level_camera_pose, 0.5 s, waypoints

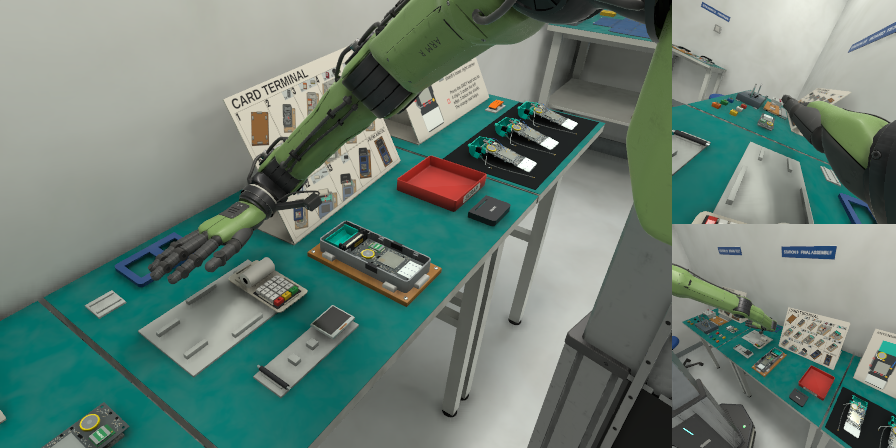R -182 550 619, -21 85 -48, -62 -49 -61, 28, tips 55 104 74, 26 140 101, 5 153 102, -18 144 97. Base. Camera 1443, 0 57 82, 100 0 0
R455637405479585452438451439028t500500500i500500500m500500500r500500500 B500500500

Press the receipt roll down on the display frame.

R454651405480585452439450439028t501500500i500503496
